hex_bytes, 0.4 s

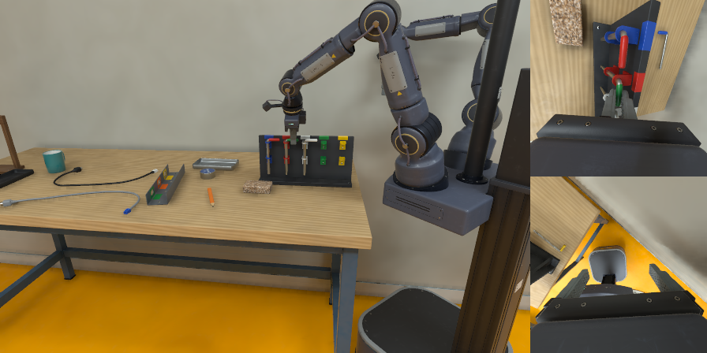R 542 184 1451, 0 100 0, 82 0 57, 110. L 95 311 1173, 6 93 37, 15 -37 91, 10. Base. Camera 1335, -1 36 93, 100 3 0

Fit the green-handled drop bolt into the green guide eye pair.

7FF8008008008008000007F48F85A1800800800FFF800800800
